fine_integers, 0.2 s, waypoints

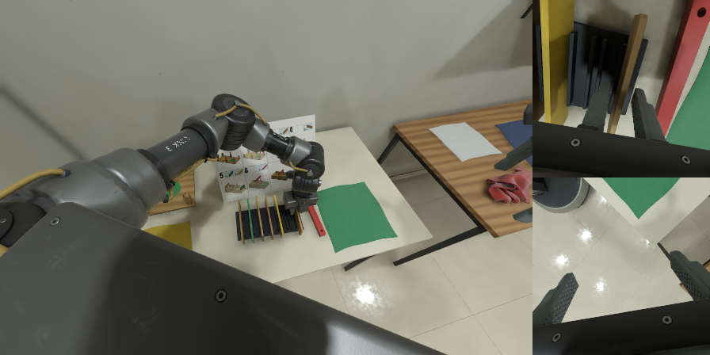R 461 -345 440, 0 0 -100, 100 -1 0, 110. L 471 29 57, 0 0 -100, 49 -87 0, 27. Head 20 55. Camera 118 24 753, 54 20 -82, 34 -94 0
46080,-34529,44010,-22258,-22132,24,11000,47077,2853,5747,-30379,-7978,-19,2674,3499,9579

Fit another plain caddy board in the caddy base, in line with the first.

46007,-34592,44009,-22266,-22124,23,11000,47007,2826,5685,-30411,-7974,85,2674,3496,9579
